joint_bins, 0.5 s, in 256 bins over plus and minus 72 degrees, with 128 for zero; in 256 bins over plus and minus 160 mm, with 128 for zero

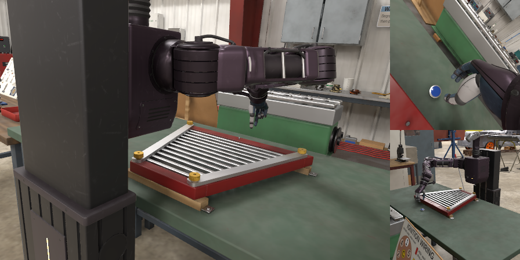R joints 96 34 -106 95 62 -54 58, 583 -72 94, -1 0 -100, 97 26 -1, 38, tips 13 14 104, 20 64 106, 5 64 105, -8 34 55, -18 33 50. Torso joints 651. Base. Camera -367 -475 335, 79 56 -27, 59 -80 7

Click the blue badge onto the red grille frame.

120 125 125 124 119 134 133 118 128 128 128 128 128 128 128 128 128 128 128 128 128 128 128 127 128 128 128
